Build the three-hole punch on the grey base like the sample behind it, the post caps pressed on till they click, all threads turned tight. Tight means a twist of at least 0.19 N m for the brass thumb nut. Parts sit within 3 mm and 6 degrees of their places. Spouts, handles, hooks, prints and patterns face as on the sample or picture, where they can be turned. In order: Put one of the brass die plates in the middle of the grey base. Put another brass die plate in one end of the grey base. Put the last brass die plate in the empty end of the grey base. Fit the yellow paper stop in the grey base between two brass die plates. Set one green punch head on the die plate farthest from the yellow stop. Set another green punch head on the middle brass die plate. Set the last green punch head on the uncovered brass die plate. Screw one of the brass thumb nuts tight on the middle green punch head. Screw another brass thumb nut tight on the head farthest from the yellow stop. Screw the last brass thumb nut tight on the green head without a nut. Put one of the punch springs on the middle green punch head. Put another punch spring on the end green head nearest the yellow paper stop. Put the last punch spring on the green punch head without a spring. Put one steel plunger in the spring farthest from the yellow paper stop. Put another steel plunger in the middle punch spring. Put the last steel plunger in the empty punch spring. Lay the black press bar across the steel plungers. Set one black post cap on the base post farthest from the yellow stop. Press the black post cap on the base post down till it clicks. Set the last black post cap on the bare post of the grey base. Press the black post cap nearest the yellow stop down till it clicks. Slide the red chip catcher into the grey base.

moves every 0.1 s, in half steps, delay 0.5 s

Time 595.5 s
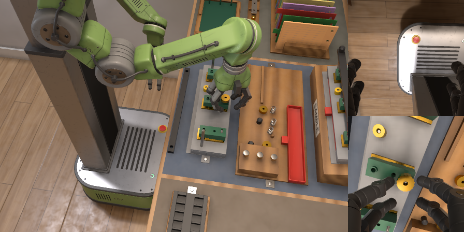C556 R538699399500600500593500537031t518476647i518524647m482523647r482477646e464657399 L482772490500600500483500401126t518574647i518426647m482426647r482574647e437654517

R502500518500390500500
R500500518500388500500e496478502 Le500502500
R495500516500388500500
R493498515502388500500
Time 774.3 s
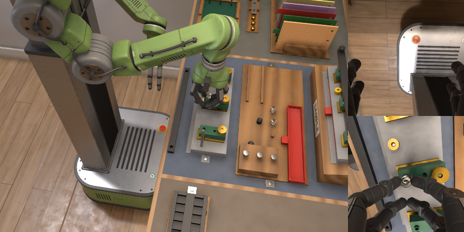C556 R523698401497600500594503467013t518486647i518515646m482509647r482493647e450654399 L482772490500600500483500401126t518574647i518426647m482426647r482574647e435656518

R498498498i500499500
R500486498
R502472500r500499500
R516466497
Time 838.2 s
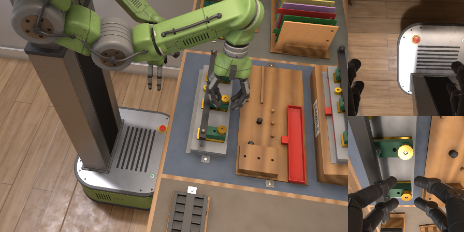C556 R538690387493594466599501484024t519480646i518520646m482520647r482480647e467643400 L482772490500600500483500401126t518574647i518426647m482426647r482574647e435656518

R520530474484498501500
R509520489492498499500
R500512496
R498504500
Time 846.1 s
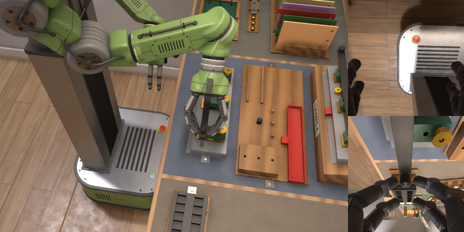C556 R518685367488574434599501483022t518481646i518519646m482518647r482482646e449644398 L482772490500600500483500401126t518574647i518426647m482426647r482574647e435655518

R500496496520500496500
R497492492538500493500
R497490490547500492500
R497490490549500492500e503480508 Le500500502
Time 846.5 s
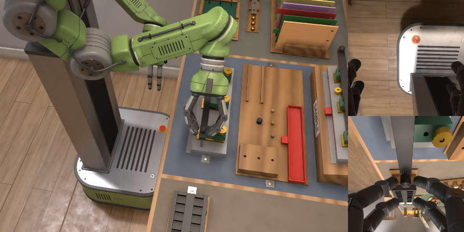C556 R518685367489575434599500483022t518481646i518519646m482519647r482481647e450652398 L482772490500600500483500401126t518574647i518426647m482426647r482574647e435655519

R497492488549500490500e508478505
R497492488549500490500t500502500i500498500m500497500r500503500
R499492490549500490500t500505500i500495500m500495500r500505500
R499492490547500492500m500495500
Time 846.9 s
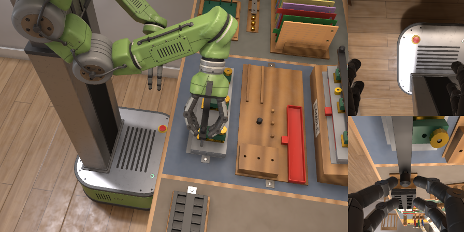C556 R518684366491585449599500484022t518481646i518519646m482519647r482481647e450654399 L482772490500600500483500401126t518574647i518426647m482426647r482574647e435655518

R499496494530500495500t500505500i500495500m500495500r500505500
R498500498t500505500i500495500m500495500r500505500e502488500
R498504500t500505500i500495500m500495500r500505500e496496502
R498504500t500505500i500495500m500494500r500505500e496500502
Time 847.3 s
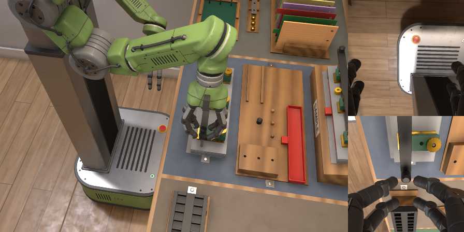C556 R517683365497598482599500484020t518482646i518518646m482518647r482482647e452650400 L482772490500600500483500401126t518574647i518426647m482426647r482574647e435655518

R500504500t500505500i500495500m500494500r500505500e498502500
R500504500t500505500i500495500m500494500r500505500e498500502
R500506500i500495500r500505500e498502502
R500510500t500507497i500489495m500488495r500512495e498506502
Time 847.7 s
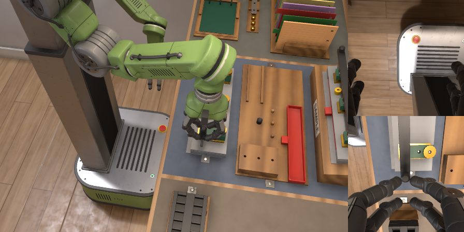C556 R517683365500600500599500484008t518489646i518512647m482512647r482488647e454647399 L482772490500600500483500401126t518574647i518426647m482426647r482574647e435655518

R500510500t500511495i500484492m500483491r500517492e498506502
R498514500t500506497i500490495m500490495r500510495e496506502
R498522500e494506503
R498528500e492508505
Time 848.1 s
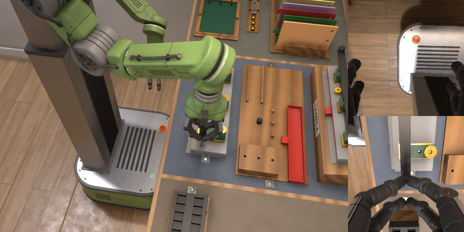C556 R517684365500600500599500484000t518494647i518508647m482506647r482493647e454647400 L482772490500600500483500401126t518574647i518426647m482426647r482574647e435655518

hold
R498526500500502502500
Ri500490497
hold
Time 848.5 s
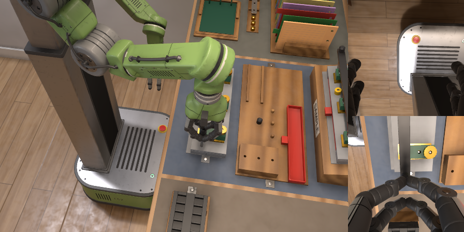C556 R517684365501600500599499484000t518495646i518507646m482505647r482494647e454647400 L482772490500600500483500401126t518574647i518426647m482426647r482574647e435655518

R500524500
R500518500
R500512500
R498504500
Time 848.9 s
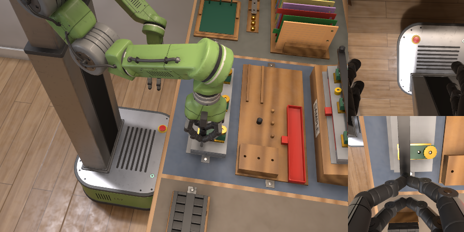C556 R517685365502600500599498483000t518495646i518508646m482505647r482494647e453647400 L482772490500600500483500401126t518574647i518426647m482426647r482574647e435655518

R498498500e500502500
Re504508498
Re506514497 Le498500502
R498494502t500505498i500492497m500491496r500508496
R502482502t500498499i500499498m500499498r500501498
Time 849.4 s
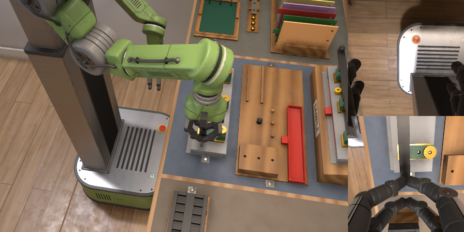C556 R517684365501600500599499483000t518494646i518507646m482505647r482494647e453647400 L482772490500600500483500401126t518574647i518426647m482426647r482574647e435656518

R510478505500496500500t500489500i500509499m500510499r500491499
R531488513500492500500t500485500i500514500m500515500r500486500
R552508526500488500500e531494487
R575528536500484500500e541498486
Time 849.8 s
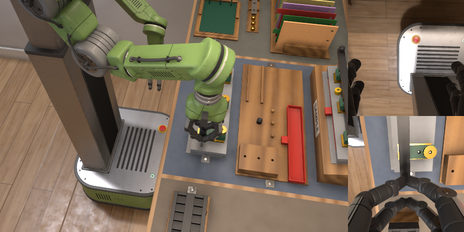C556 R517684365500600500599500483000t518495646i518507647m482505647r482494647e454649399 L482772490500600500483500401126t518574647i518426647m482426647r482574647e435656519

R588540543500482500500e549506486
R592548546500480498500
R592550546502480498500
R594554546502480498500
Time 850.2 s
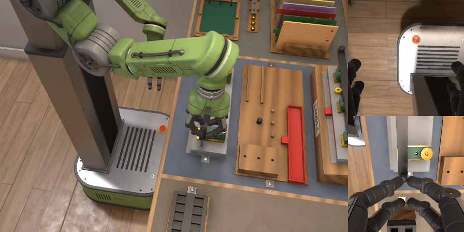C556 R521681367500600500599500486016t518483646i518515646m482515646r482485646e458646398 L482772490500600500483500401126t518574647i518426647m482426647r482574647e435656518

R590554542500480498500
R584552541500482496500
R571544536502484496500
R555532527502488498500
